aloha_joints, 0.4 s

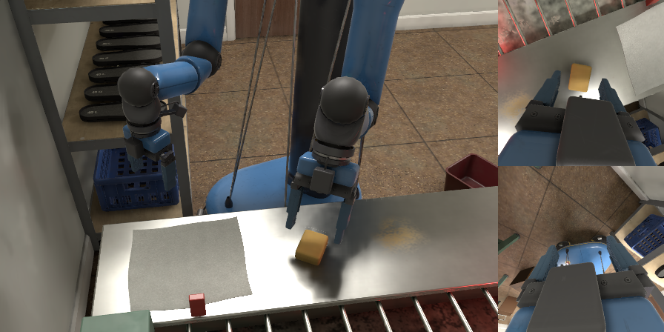R joints -19 21 93 0 -114 19, 522 -61 726, 0 0 -100, 0 -100 0, 94. L joints 18 11 122 2 -107 -2, 518 349 816, 41 10 -91, 25 -97 0, 75. Torso joints 518. Camera 1033 599 1428, -61 -46 -64, -61 80 0
[0.309, 0.185, 2.122, 0.030, -1.872, -0.042, 0.80, -0.337, 0.360, 1.622, 0.000, -1.983, 0.336, 1.00, 0.518]

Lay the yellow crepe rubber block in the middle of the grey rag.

[0.310, 0.135, 2.072, 0.033, -1.773, -0.052, 0.80, -0.337, 0.360, 1.622, 0.000, -1.982, 0.337, 1.00, 0.518]
